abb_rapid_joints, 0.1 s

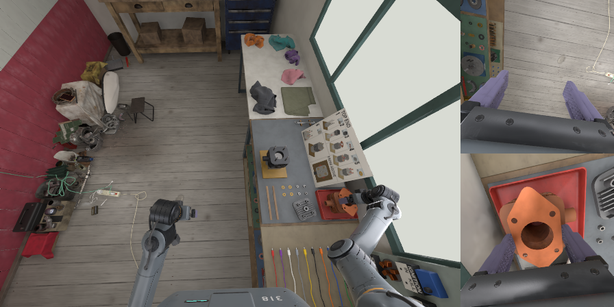R joints 7 18 56 62 -22 -80 -36, 301 -656 134, 0 0 -100, -1 100 0, 80. L joints -29 7 -11 135 1 -105 12, 250 200 288, 0 0 -100, 0 100 0, 94. Torso joints 778. Base. Head -2 66. Camera 219 -2 1008, 40 -1 -92, -3 -100 0
T_ROB_R: MoveAbsJ [7.3,17.9,56.1,62.0,-22.1,-80.2,-36.3], vmax, fine, tool0;
T_ROB_R: g_MoveTo 79.8;
T_ROB_L: MoveAbsJ [-29.0,6.9,-11.4,135.2,1.5,-105.4,11.9], vmax, fine, tool0;
T_ROB_L: g_MoveTo 94.0;
Set_torso [778.2];
Set_base [0.0,0.0,0.0];
Set_head [-1.5,66.3];

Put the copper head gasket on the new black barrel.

T_ROB_R: MoveAbsJ [7.2,13.6,55.6,70.8,-22.1,-85.7,-33.4], vmax, fine, tool0;
T_ROB_R: g_MoveTo 75.6;
T_ROB_L: MoveAbsJ [-29.0,6.9,-11.3,135.2,1.5,-105.4,11.7], vmax, fine, tool0;
Set_base [0.2,0.1,0.0];
